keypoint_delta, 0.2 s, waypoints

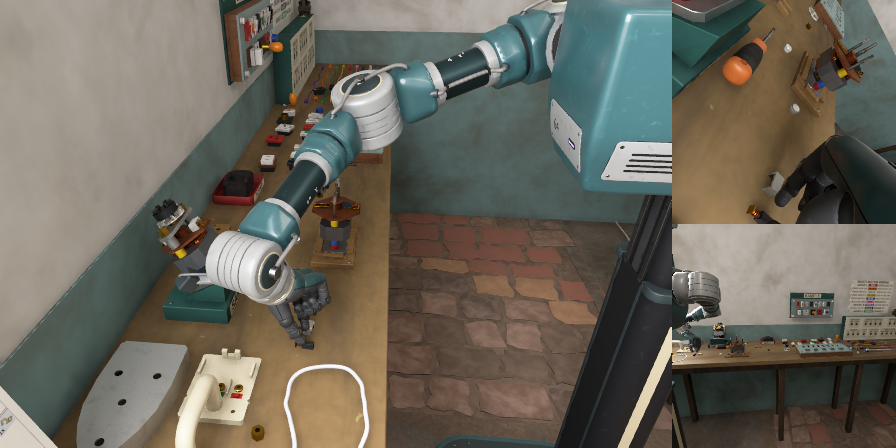R -53 540 592, 25 97 -5, 19 0 98, 5, tips 15 33 125, 15 61 125, 6 43 74, -10 40 66, -21 39 59. Base. Camera 1375, 0 51 86, 100 0 0

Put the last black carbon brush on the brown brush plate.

R502505500499501496501501504t500500500i500500500m500500500r500500500l500501500
